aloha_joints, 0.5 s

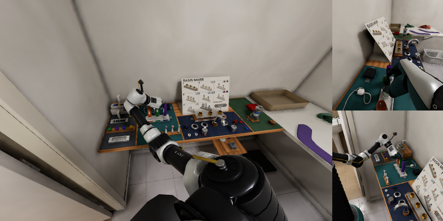R joints 46 10 61 -44 -99 127, 574 -469 151, 43 -39 -81, -66 -75 0, 8, tips 15 31 124, 15 64 125, 7 45 63, -10 43 56, -22 42 51. Torso joints 376. Base. Head -44 39. Camera 65 -63 636, 54 -54 -64, -69 -72 1
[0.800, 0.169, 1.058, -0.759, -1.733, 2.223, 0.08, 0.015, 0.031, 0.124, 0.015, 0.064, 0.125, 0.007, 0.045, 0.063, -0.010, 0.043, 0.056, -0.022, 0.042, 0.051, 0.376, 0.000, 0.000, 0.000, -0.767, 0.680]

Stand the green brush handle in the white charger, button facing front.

[0.785, 0.167, 1.032, -0.754, -1.704, 2.253, 0.00, 0.017, 0.050, 0.118, 0.018, 0.046, 0.119, 0.006, 0.044, 0.063, -0.010, 0.042, 0.056, -0.021, 0.042, 0.051, 0.376, 0.000, 0.000, 0.000, -0.765, 0.680]
